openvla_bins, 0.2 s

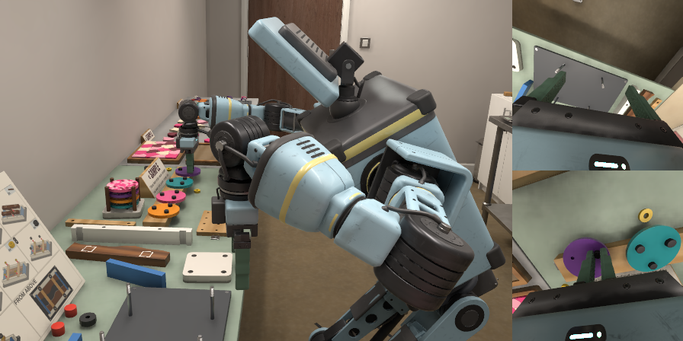R -234 -7 1745, -1 95 32, -5 32 -95, 12. L -27 152 809, -1 95 31, 10 31 -94, 110. Base. Camera 604, 2 -95 -32

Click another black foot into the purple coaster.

128 134 130 128 128 128 0 128 128 128 128 128 128 255 128 128 128
